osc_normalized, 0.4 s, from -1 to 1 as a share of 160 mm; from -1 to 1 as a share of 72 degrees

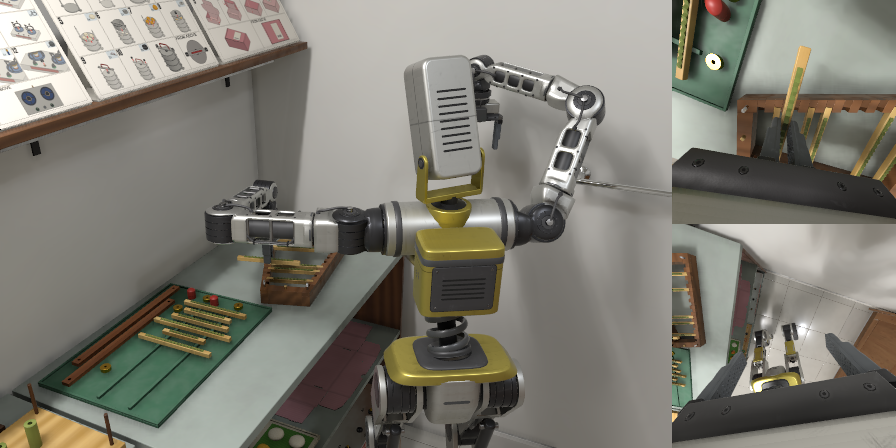R 376 -147 433, 0 0 -100, 0 -100 0, 110. L 389 429 106, 0 0 -100, 96 -27 0, 11. Base. Camera -1227 342 960, 90 -6 -42, -7 -100 -1

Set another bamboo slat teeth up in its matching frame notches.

[0.000, 0.000, 0.000, 0.000, 0.000, 0.000, -1.00, 0.474, -0.370, -0.028, 0.003, 0.005, 0.039, 1.00, 0.000, 0.000, 0.000]
